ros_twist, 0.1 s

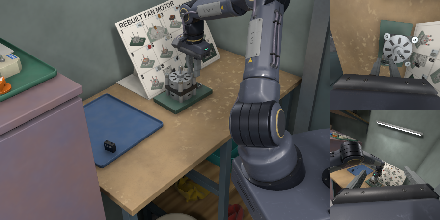R 349 -122 489, 55 83 -7, 78 -48 39, 110. L 556 203 115, 0 0 -100, 88 48 0, 24. Base. Camera -668 588 857, 80 -18 -58, -25 -97 -5

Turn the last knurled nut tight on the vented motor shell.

right_twist: {linear: {x: 0.000, y: 0.000, z: 0.000}, angular: {x: 0.00, y: 0.00, z: 0.00}}
right_gripper: {position: 0.110}
left_twist: {linear: {x: -0.007, y: -0.004, z: -0.003}, angular: {x: -0.04, y: 0.03, z: 2.09}}
left_gripper: {position: 0.012}
cmd_vel: {linear: {x: 0.000, y: 0.000}, angular: {z: 0.00}}
